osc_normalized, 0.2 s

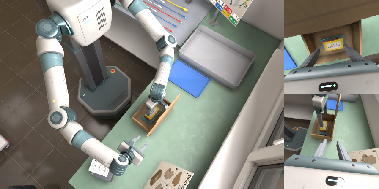R 742 -269 1031, -6 68 -73, 100 7 -1, 45. L 644 -44 921, 2 -1 -100, -3 -100 0, 103. Base. Camera 851 -450 2123, -25 32 -91, 74 67 4

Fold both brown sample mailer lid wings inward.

[0.000, 0.000, 0.000, 0.000, 0.000, 0.000, 0.30, -0.009, 0.153, 0.080, -0.036, -0.058, -0.346, 0.01, 0.000, 0.000, 0.000]
